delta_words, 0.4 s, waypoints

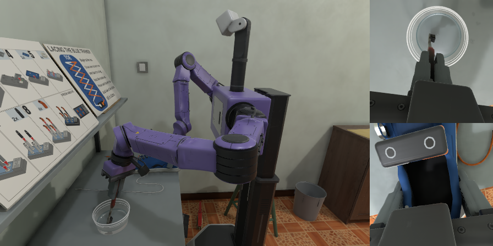R -64 526 928, -28 96 0, 2 1 100, 73. L -225 432 547, -25 97 -4, 56 18 81, 9. Base. Camera 567, 1 31 95, 100 -2 0

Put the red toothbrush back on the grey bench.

R down 4 away 1 tipaway 0 close 10 L right 4 up 6 away 5 tipaway 0 close 9 B500500500
